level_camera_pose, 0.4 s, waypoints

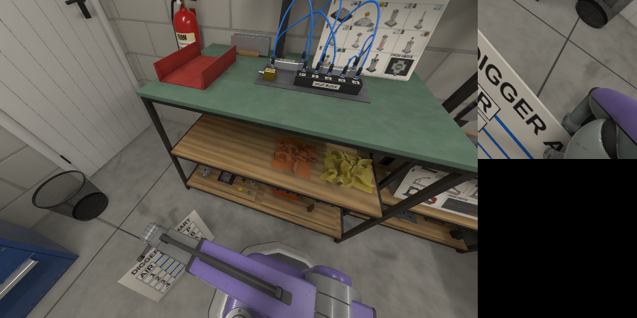R -378 895 181, 30 94 -17, -82 34 47, 0, tips 16 39 121, 20 52 120, 4 50 123, -13 47 119, -27 49 106. Base. Head 20 50. Camera 1146, 0 77 64, 100 0 0
R405724295530594483418534547000t500500500i500500500m500500500r500500500l500500500 B500500500 E500500

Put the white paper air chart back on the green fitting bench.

R411709291530594483419534547000t504532482i500481491m501487493r501499499l500499500
